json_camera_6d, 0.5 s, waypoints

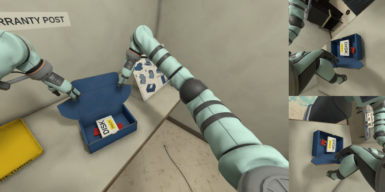R -94 -73 566, -34 43 84, -36 77 -53, 43, tips 13 12 104, 18 67 105, 3 67 105. L -295 1 448, -34 42 84, -93 -29 -23, 43, tips 13 -12 104, 18 -67 105, 3 -67 105. Base. Head -28 30. Camera 522, 8 -78 -62
{"right": {"position": [-0.094, -0.073, 0.566], "rotation": [0.871, 0.479, 0.109, -0.356, 0.768, -0.533], "gripper": 0.043, "thumb": [0.013, 0.012, 0.104], "index": [0.018, 0.067, 0.105], "middle": [0.003, 0.067, 0.105]}, "left": {"position": [-0.295, 0.001, 0.448], "rotation": [-0.143, 0.858, -0.493, -0.929, -0.289, -0.233], "gripper": 0.043, "thumb": [0.013, -0.012, 0.104], "index": [0.018, -0.067, 0.105], "middle": [0.003, -0.067, 0.105]}, "base": [0.000, 0.000, 0.000], "head": [-0.490, 0.524]}

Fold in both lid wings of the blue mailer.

{"right": {"position": [-0.095, -0.074, 0.568], "rotation": [0.871, 0.480, 0.107, -0.358, 0.767, -0.533], "gripper": 0.043, "thumb": [0.013, 0.012, 0.104], "index": [0.018, 0.067, 0.105], "middle": [0.003, 0.067, 0.105]}, "left": {"position": [-0.296, 0.001, 0.449], "rotation": [-0.129, 0.864, -0.487, -0.933, -0.273, -0.236], "gripper": 0.043, "thumb": [0.013, -0.011, 0.104], "index": [0.018, -0.067, 0.105], "middle": [0.003, -0.067, 0.106]}, "base": [0.000, 0.000, 0.000], "head": [-0.490, 0.524]}
